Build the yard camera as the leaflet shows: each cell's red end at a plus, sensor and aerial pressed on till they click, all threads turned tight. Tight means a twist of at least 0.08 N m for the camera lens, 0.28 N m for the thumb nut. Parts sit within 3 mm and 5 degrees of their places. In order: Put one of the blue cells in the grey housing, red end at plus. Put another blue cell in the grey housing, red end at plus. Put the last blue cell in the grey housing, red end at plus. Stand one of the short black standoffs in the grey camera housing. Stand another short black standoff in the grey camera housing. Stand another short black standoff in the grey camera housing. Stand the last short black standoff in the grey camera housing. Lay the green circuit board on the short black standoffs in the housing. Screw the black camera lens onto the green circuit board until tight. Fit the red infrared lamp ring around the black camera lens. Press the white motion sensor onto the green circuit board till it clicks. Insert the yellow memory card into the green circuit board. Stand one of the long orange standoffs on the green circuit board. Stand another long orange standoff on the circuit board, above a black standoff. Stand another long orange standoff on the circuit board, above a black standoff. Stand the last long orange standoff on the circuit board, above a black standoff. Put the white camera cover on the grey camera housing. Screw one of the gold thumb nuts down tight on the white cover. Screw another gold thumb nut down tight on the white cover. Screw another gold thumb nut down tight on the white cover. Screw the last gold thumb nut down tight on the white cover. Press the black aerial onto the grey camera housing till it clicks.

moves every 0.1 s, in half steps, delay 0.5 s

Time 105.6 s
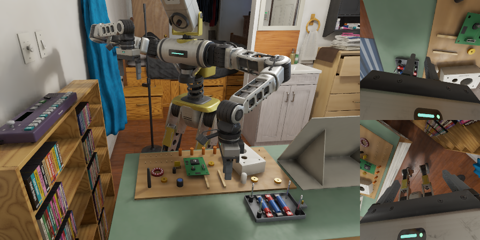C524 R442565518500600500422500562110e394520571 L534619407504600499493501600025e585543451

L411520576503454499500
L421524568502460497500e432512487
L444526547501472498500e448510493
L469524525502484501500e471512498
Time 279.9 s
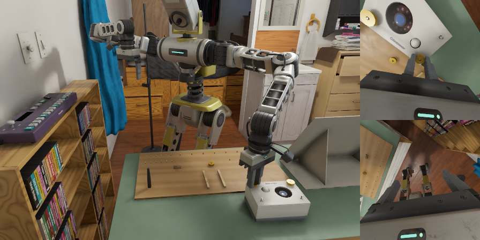C524 R442565518500600500422500562110e394519571 L561626401500600500411500454023e595542457

L500500500500618500500
L500500500500618500500e501496498
L500500500500618500500
L500500500500618500500
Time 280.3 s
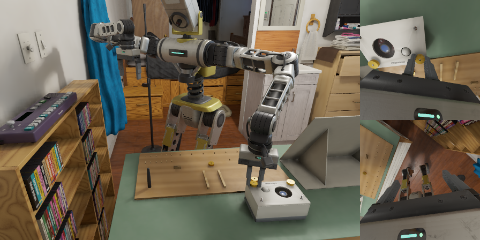C524 R442565518500600500422500562110e394519572 L561626401500600500413500549023e595542457

L500500500500618500500
L500500500502618501500
L500500500502618501500
L500500500500618500500
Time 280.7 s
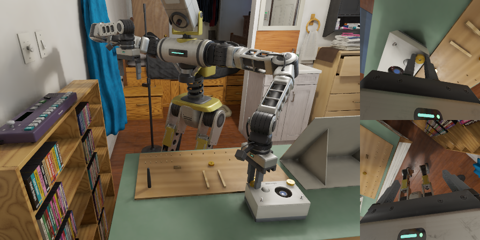C524 R442565518500600500422500562110e394519572 L561626401500600500481500598023e595541457

L500500500500618500500e501496498
L500500500500614500500
L500500500500594500500
L500500500500568500500
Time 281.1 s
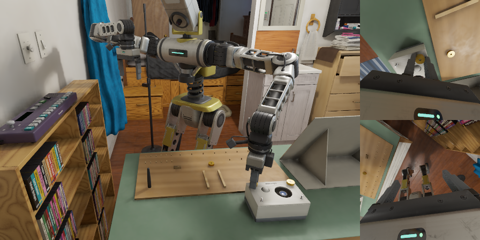C524 R442565518500600500422500562110e394519572 L561626400500600500563500577023e595542457

L500500500500540500500
L500500500500520500507
hold
hold
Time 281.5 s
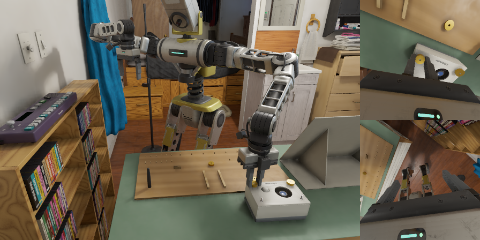C524 R442565518500600500422500562110e394519572 L561626400500600500600500504023e595542457

L500500500500500500500
hold
hold
L500500500500452500500
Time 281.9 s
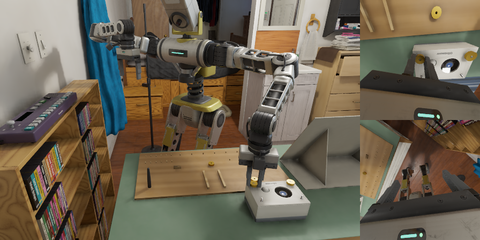C524 R442565518500600500422500562110e394519572 L561626400500600500597500478030e595542457

L500500500500402500500
L502500501500384500500e501494498
L502500501500382500500
L498500499500382500500
L500500500500382500500
L500500500500382500500
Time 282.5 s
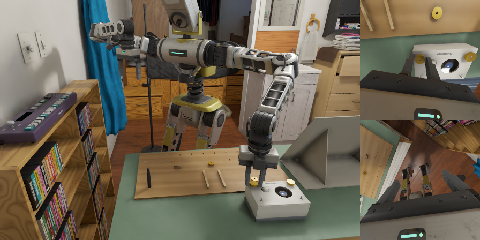C524 R442565518500600500422500562110e394519572 L561626400500600500600500501030e595542458

L500500500500382500500
L498500499500382500500
L500500500500382500500e499494497
Re498506499 L500500500500382500500
